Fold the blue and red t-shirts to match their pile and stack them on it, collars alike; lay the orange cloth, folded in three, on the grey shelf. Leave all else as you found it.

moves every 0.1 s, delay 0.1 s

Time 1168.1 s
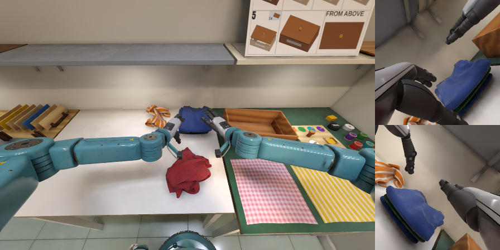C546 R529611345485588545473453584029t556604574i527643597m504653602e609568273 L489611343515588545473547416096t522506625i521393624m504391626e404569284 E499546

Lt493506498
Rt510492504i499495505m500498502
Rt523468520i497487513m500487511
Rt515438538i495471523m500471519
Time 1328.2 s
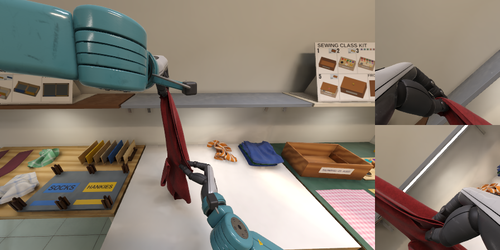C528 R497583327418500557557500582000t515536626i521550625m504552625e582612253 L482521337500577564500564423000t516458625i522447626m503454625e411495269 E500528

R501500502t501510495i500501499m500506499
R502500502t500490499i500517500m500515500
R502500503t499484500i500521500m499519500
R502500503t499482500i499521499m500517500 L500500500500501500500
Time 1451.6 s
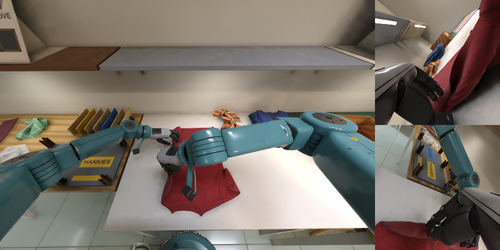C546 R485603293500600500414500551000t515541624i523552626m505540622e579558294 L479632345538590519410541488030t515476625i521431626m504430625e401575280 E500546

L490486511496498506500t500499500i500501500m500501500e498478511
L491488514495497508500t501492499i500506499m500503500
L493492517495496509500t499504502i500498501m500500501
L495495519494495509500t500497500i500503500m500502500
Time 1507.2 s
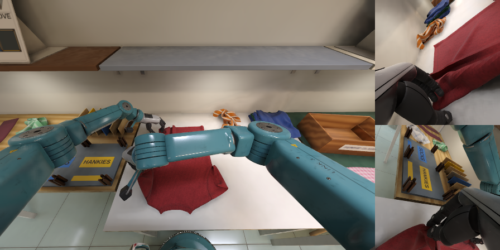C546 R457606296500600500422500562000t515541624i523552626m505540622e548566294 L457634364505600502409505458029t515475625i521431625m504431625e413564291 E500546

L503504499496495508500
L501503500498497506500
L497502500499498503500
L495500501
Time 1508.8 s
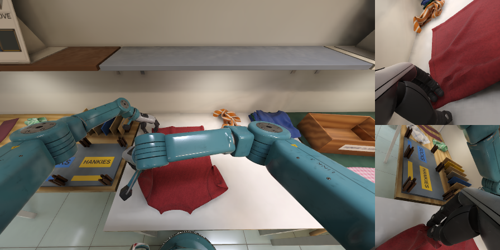C546 R457606296500600500422500562000t515541624i523552626m505540622e548566294 L447635365496600498412495453029t515475625i521431625m504431625e413563292 E500546

L500500500
hold
Lm500500501
hold
Lt501501500
L499498500501500499500t501506500i500494500m500494500
L499495500502500497500t500512500i500488501m501486500
L499493498503500493500t500512500i500488501m500486500
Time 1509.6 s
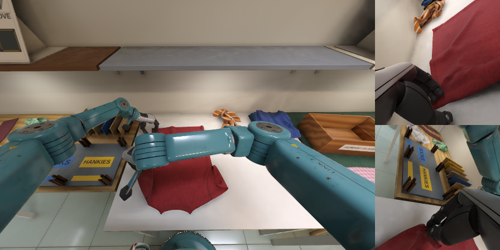C546 R457606296500600500422500562000t515541624i523552626m505540622e548566294 L447634365498600499412498453039t515480625i521426625m504426626e412563291 E500546

L498492496505500490500i500492500m500492500
L498493492506500489500
L499495487506500489500e472504483
L500496482506500489500
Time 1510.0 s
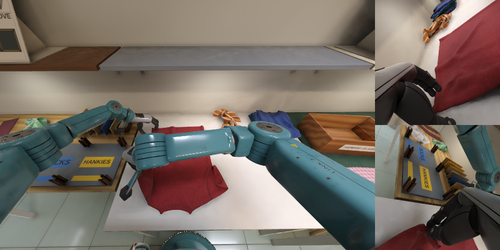C546 R457606296500600500421500562000t515541624i523552626m505540622e548566294 L447631362513599507413515454055t515488625i521418625m504417626e401564285 E500546

L501498479506500489500
L502499478505501489500
L503500477505501489500
L505501477506500489500
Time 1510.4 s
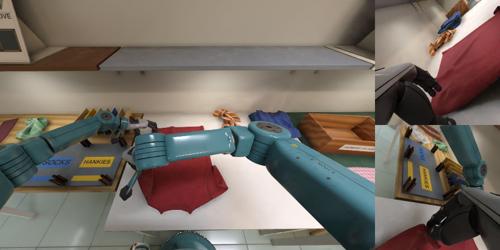C546 R457606296500600500421500562000t515541624i523552626m505540622e548566294 L448630353528595515416532456055t515488625i521418625m504417626e390569275 E500546

L506502476506500489500
L506502479504500491500
L505502485503500493500
L505502490502500495500
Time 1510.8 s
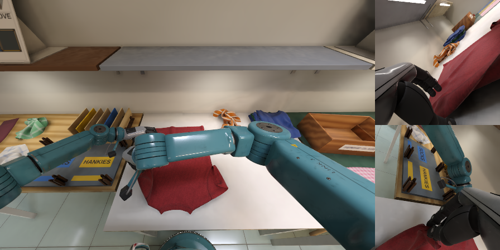C546 R457606296500600500421500562000t515541624i523552626m505540622e548566294 L451631345541589522421546459055t515488625i521418625m504417626e386575266 E500546

L505502493
L507501495501501498500
L510502495501502498500
L512501496
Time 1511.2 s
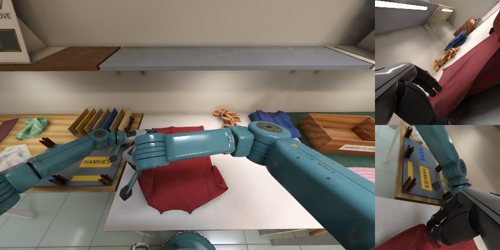C546 R457606296500600500422500562000t515541624i523552626m505540622e548566294 L454631342544587523423549461055t515488625i521418625m504417626e386577264 E500546

L514500499500501499500e504500505
L514500503500502499500e506500508
L512500506500502500500
L507501509500502500500
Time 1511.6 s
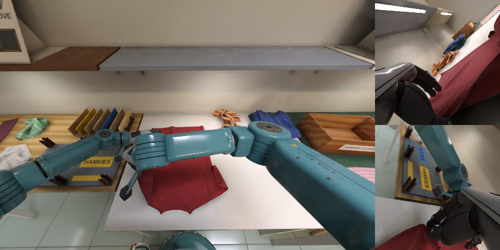C546 R457606296500600500422500562000t515541624i523552626m505540622e548566294 L460631343545587522422550462055t515488625i521418625m504417626e388577267 E500546

L503500512
L501500514
L501500514
L500500512
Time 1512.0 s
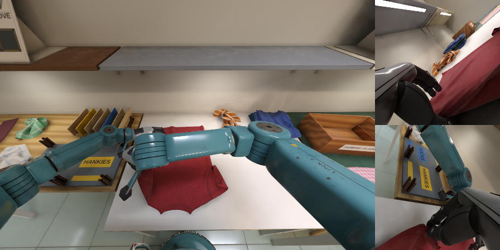C546 R457606296500600500422500562000t515541624i523552626m505540622e548566294 L461631348546586521422550463055t515488625i521418625m504417626e393578271 E500546

L499500509
L500500505500501500500
L500500502
hold
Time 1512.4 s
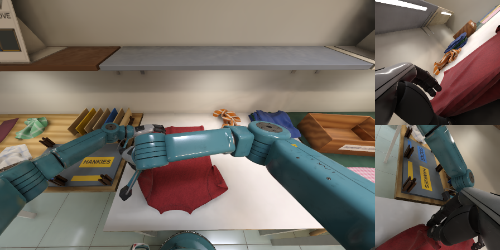C546 R457606296500600500422500562000t515541624i523552626m505540622e548566294 L461631351546586521422550464055t515488625i521418625m504417626e395578273 E500546

hold
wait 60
L500500503
L500500506
L500500510
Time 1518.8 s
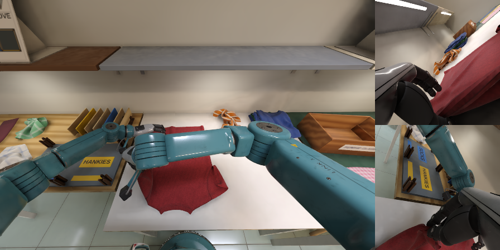C546 R457606296500600500422500562000t515541624i523552626m505540622e548566294 L461631352546586521421550464055t515488625i521418625m504417626e396579273 E500546

L500500512500501500500
L500500513
L500500513
L500500513501501501500
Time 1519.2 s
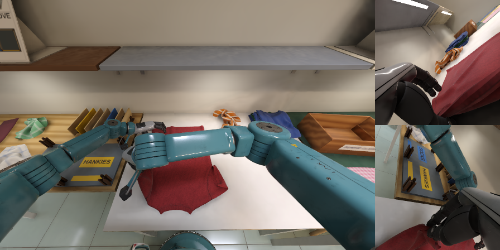C546 R457606296500600500422500562000t515541624i523552626m505540622e548566294 L461631357546586520421550465055t515488625i521418625m504417626e401579278 E500546

L500500513
L500500513501500501500
L500500512502499501500
L500500509
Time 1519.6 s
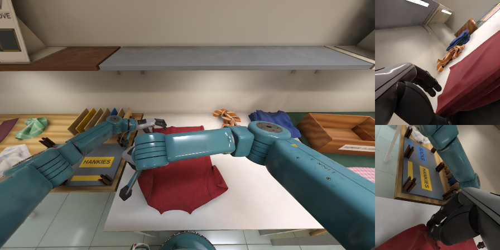C546 R457606296500600500422500562000t515541624i523552626m505540622e548566294 L461631363545586522420550466055t515488625i521418625m504417626e407578282 E500546

L500500506501500501500
L500500504
hold
hold
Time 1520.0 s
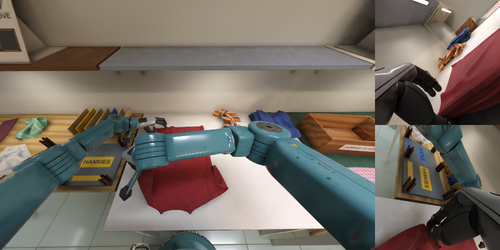C546 R457606296500600500421500562000t515541624i523552626m505540622e548566294 L461631365545587522420550467055t515488625i521418625m504417626e410577283 E500546

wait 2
L500501500500500501500t500495500i500505500m500505500
L500501500499500502500m500506500
L499501500499500503500t500495500i500505500
L499501499499501504500t500496500i500505500m500506500
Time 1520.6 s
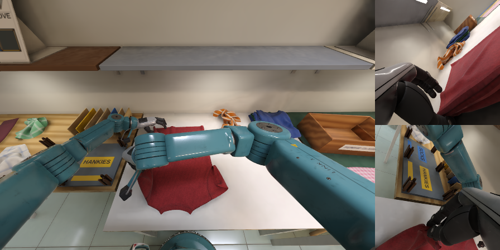C546 R457606296500600500422500562000t515541624i523552626m505540622e548566294 L460632365542588522419547466046t515484625i521423625m504423626e409577284 E500546

L499501499498501504500t500496500i500505500m500506500
L499501499498500503500t500496500i500505500m500506500
L499501499499500503500t500496500i500505500m500506500
L498501500499500503500t500496500i500505500m500506500
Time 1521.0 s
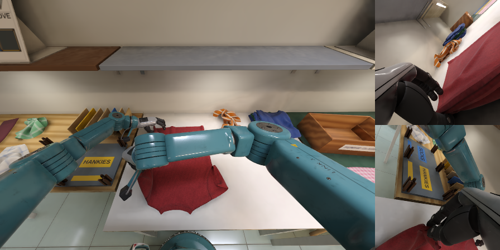C546 R457606296500600500422500562000t515541624i523552626m505540622e548566294 L460632364538591519416542466036t516480625i521428625m504429626e408576284 E500546

L499501500499501503500t500495500i500505500m500506500
L499501499498501504500t499495500i500505500m500506500e499493504
L499501499498500504500t499495500i500505500m500506500
L498500500499500503500t500495500i500505500m500506500
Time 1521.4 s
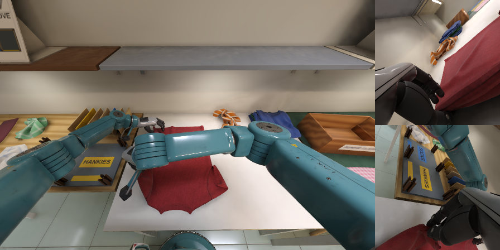C546 R457606296500600500422500562000t515541624i523552626m505540622e548566294 L459633364533593517414537465024t515474625i521435625m504437626e408573285 E500546

L499501499499501503500t500494500i500505500m500506500
L499500499499501503500t500494500i500505500m500506500
L499500499498500503500t500495500i500506500m500506500
L498500500498500504500t500494500i500506500m500506500
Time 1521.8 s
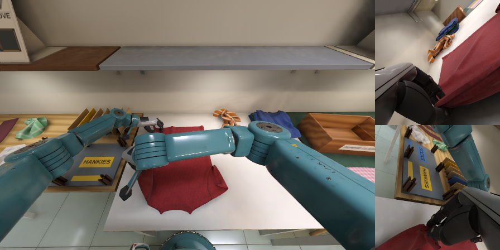C546 R457606296500600500422500562000t515541624i523552626m505540622e548566294 L458633363529595515412532465011t515468625i521441626m504444626e408572286 E500546

L498500500499501504500t500494500i500506500m500506500
L499501499499501503500t500494499i500506499m500507499
L499500499499500503500t500494499i500506499m500506499
L499500499498500503500t500494499i500506499
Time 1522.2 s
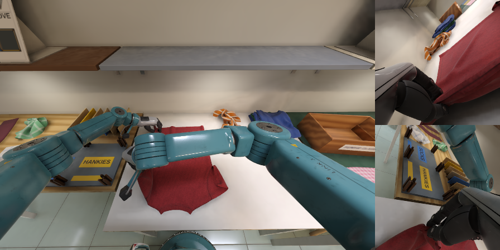C546 R457606296500600500422500562000t515541624i523552626m505540622e548566294 L457633363524596513410527466000t515463625i521447625m504450626e408570286 E500546

L499500500498500504500t500499499
L500500500499500503500t500498499i500506499
L500499500500501502500t500491497i499505498m500504498
L500500500t502478493i498511495m501507496
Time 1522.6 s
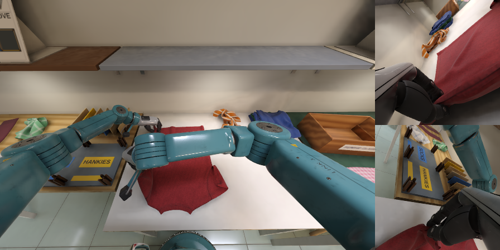C546 R457606296500600500422500562000t515541624i523552626m505540622e548566294 L457633363520597512409523466000t515465625i522450626m504451626e408569287 E500546

Lt503467486i497517491m501511493
Lt504465484i498520490m501512493
hold
hold
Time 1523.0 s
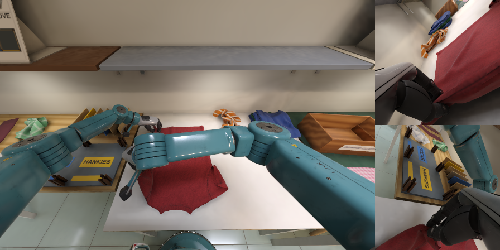C546 R457606296500600500422500562000t515541624i523552626m505540622e548566294 L457633363520597512409523466000t515463625i520449626m506451626e408569287 E500546

hold
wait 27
R501499500 L495498500
R504498500 L491495500499500501500
R511496500 L495492501499500503500
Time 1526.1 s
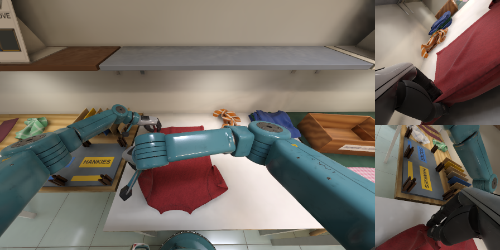C546 R458605296500600500421500562000t515541624i523552626m505540622e549566294 L455632363519597511409522466000t515463625i520448626m506451626e407568287 E500546

R518496500 L502490500500499505500
R522497500500499500500 L507490500500499506500
R523499500500498500500 L510492499500500506500
R522502500500498500500e524498501 L512493499501500505500e500487505
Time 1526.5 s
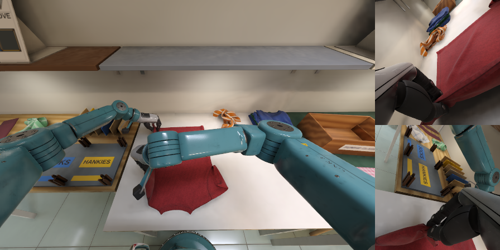C546 R467604296500600500421500561000t515541624i523552626m505540622e558566295 L457628363511599511407515465000t515463625i520449626m506451626e406564288 E500546

R522505500499498500500 L513495499501499505500
R521508500499498500500 L512496499501499505500
R520511500500498500500 L512498499500500504500
R520513500500498500500 L512499500500500503500
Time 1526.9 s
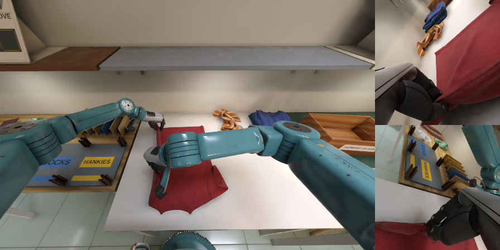C546 R476608295500600500419500558000t515541624i523552626m505540622e568567294 L462627363504599512407509464000t515463625i520449626m506451626e406559290 E500546

R519513500500498500500 L511500500501500504500
R518514500500498499500 L510500500501500504500
R518515500500498499500 L509501500501499503500
R517517501500498500500 L509503500501499503500
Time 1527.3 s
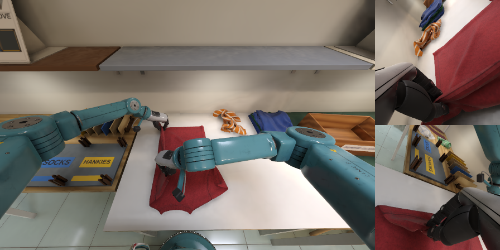C546 R484614295500600500417500556000t515541624i523552626m505540622e577569291 L466627363499599514407504464000t515463625i520449626m506451626e409558292 E500546

R516517501500498500500 L509504500501499503500
R515517500500498500500 L508504500501499503500
R514518500500498500500 L507504500501499503500
R514519500499498500500 L507505500501500503500
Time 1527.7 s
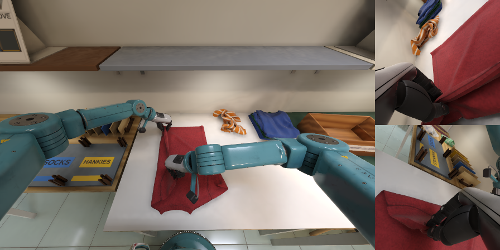C546 R490621296500600500415500553000t515541624i523552626m505540622e584572287 L470629363494599515407500463000t515463625i520449626m506451626e412557293 E500546

R514519501500498500500e514502493 L507506500500500503500
R513519501 L507507500500499503500
R511519501500499500500 L506508500501499503500
R509516500 L504507500501499503500
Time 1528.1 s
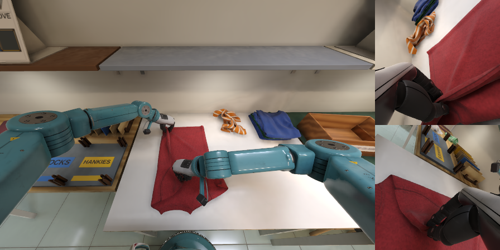C546 R496630296500600500414500552000t515541624i523552626m505540622e590574284 L472632363490598516408497462000t515463625i520449626m506451626e415557295 E500546

R506510500500499500500 L503505500
R503505500 L502502500
hold
hold
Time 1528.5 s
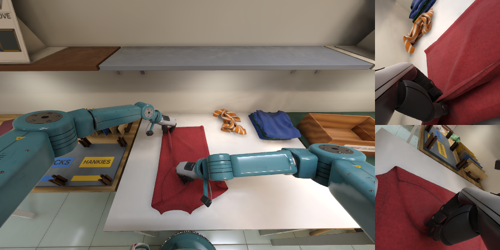C546 R498632296500600500414500551000t515541624i523552626m505540622e591575282 L473633363488598516408495462000t515463625i520449626m506451626e417557295 E500546

hold
R500500500
Rt504529486m501497498 Lt504467485i499520490
Rt503518491i497487494m500505500 L499499500500498499500t502478490i500511494m499505495
R501499500499500499500t501497499i499506499m499520504 L499498500501497497500t501499497i501493499m498488500e495496499
R503499500499499498500t501481501i500518499m498527504 L501498501502497496500t500515500i500484500m498476501
R504498499499498498500t501477501i499519499m499528504 L503498502502497496500t500518500i499481500m499481500
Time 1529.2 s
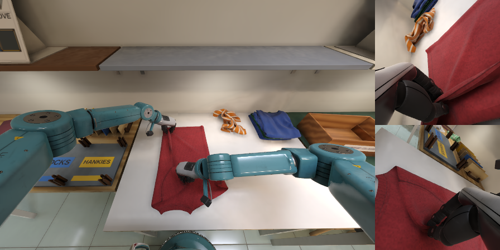C546 R498632296501600499414501551000t515542623i522556626m504548623e591574283 L473633363490598517409498459001t516461623i521446625m505445626e415556295 E500546

R505499499499498498500t500479501i499517499m501517501 L505498503502497496500t499518501i500482500m500486499
R506499499498498498500t500491500i499507500m501509500 L506497504502497496500t500508500i500491500
R507499499498498497500t500498500 L507498504502497496500t500502500i500497500m500498499
R507499498t500501500 L508498505502497496500
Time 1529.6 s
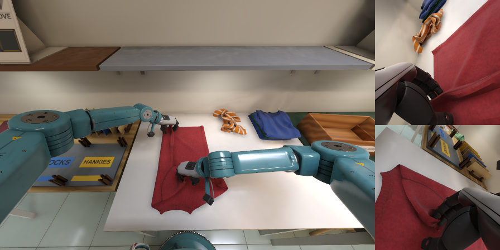C546 R500632295504600497412505548038t515520624i521573625m504572626e592572284 L475632364495598519411505455038t515479624i521427625m504427625e415557294 E500546

R507499498499498498500 L509499505502497497500
R508499499499498498500 L509499505502496497500
R509499499499498498500 L508499505502496496500
R510499499499498498500 L508499505502497496500
